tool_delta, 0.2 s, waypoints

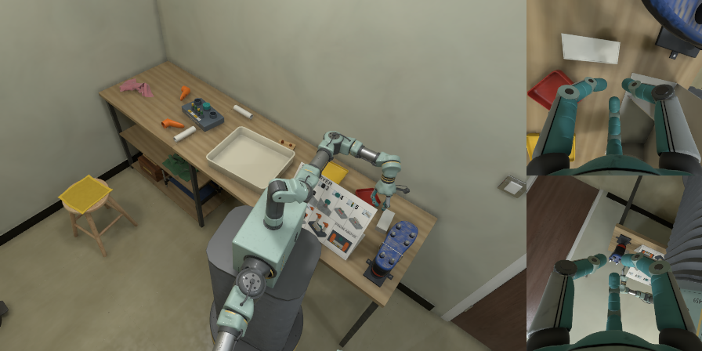R 294 1124 229, 59 64 49, -62 -3 78, 26, tips 0 -21 147, 18 10 147, -19 11 146. L 637 1267 946, 8 97 -23, 7 -23 -97, 26, tips 0 21 147, 18 -10 147, -18 -10 147. Base. Camera 1429, 4 75 66, 100 -5 0

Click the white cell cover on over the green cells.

R500501500500500500501t500500500i500500500m499500500 L499499499500500500499t500500500i500500500m500500500 B506499494
